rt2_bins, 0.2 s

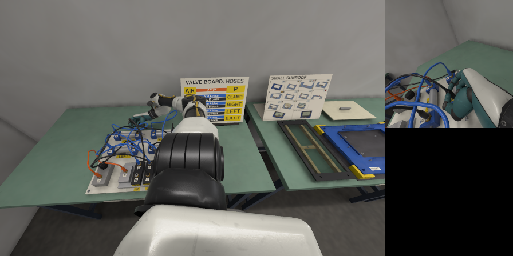R 387 -541 90, 33 82 -47, 93 -37 0, 2, tips 18 34 106, 18 57 107, 6 46 62, -10 43 56, -22 42 51. Base. Head -85 49. Camera -3 -85 680, 6 -65 -76, -100 -9 0

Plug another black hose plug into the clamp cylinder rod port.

0 128 129 122 128 128 128 255 128 128 128 128 128 128 128 128 128 128 128 128 128 128 128 128 128 128 128 128
